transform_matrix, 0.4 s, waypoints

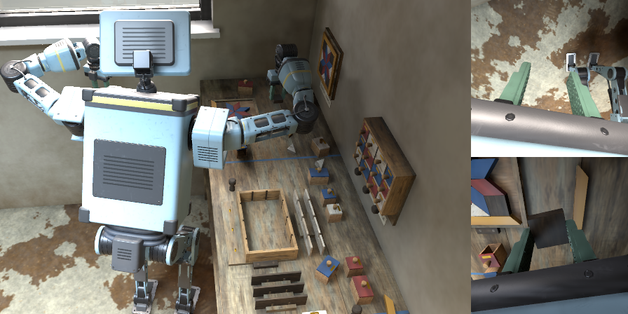R 484 -443 136, -3 9 -100, 44 -89 -9, 43. L 415 319 114, -1 0 -100, -25 -97 1, 49. Base. Camera -1088 -492 1211, 73 10 -68, 16 -99 2
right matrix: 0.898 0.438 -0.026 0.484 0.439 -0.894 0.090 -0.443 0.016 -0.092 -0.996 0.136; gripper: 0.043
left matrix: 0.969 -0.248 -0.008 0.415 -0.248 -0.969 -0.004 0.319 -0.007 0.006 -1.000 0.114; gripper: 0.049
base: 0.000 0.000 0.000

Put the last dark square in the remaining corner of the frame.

right matrix: 0.950 0.308 -0.046 0.551 0.311 -0.938 0.150 -0.321 0.003 -0.157 -0.988 0.122; gripper: 0.035
left matrix: 0.969 -0.248 -0.008 0.415 -0.248 -0.969 -0.005 0.318 -0.006 0.007 -1.000 0.114
